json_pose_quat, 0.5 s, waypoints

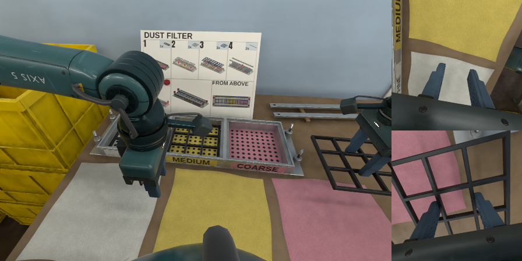R 427 -343 111, 0 0 -100, 100 -3 0, 56. L 307 102 142, 0 0 -100, -100 1 0, 37. Base. Head 6 43. Camera 112 8 465, 73 7 -68, 10 -100 0
{"right": {"position": [0.427, -0.343, 0.111], "rotation": [0.001, -0.718, -0.696, 0.002], "gripper": 0.056}, "left": {"position": [0.307, 0.102, 0.142], "rotation": [0.001, -0.705, 0.710, -0.001], "gripper": 0.037}, "base": [0.000, 0.000, 0.000], "head": [0.099, 0.751]}

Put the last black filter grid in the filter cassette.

{"right": {"position": [0.531, -0.169, 0.108], "rotation": [0.001, -0.718, -0.696, 0.000], "gripper": 0.046}}
